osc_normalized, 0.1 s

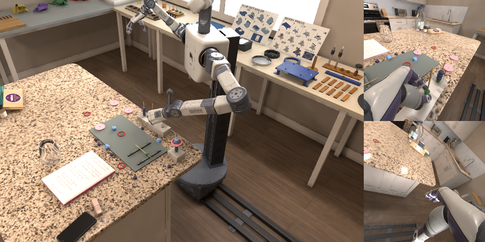R 338 -525 261, 0 0 -100, 100 0 0, 96, tips 15 -12 123, 21 106 124, 4 106 125, -13 107 122, -28 104 102. L 422 231 70, -6 -65 -76, -100 8 1, 4, tips 15 -33 125, 16 -59 126, 7 -44 66, -10 -42 59, -21 -40 54. Base. Camera 717 1505 1072, -27 -74 -62, -95 32 3

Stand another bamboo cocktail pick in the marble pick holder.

[0.000, 0.000, 0.000, 0.000, 0.000, 0.000, -1.00, 0.000, 0.000, 0.000, 0.000, 0.000, 0.000, 0.000, 0.000, 0.000, 0.000, 0.000, 0.000, 0.000, 0.000, 0.000, 0.000, 0.000, -0.003, 0.000, 0.000, 0.000, 1.00, 0.000, 0.000, 0.000, 0.000, 0.000, 0.000, 0.000, 0.000, 0.000, 0.000, 0.000, 0.000, 0.000, 0.000, 0.000, 0.000, 0.000, 0.000]
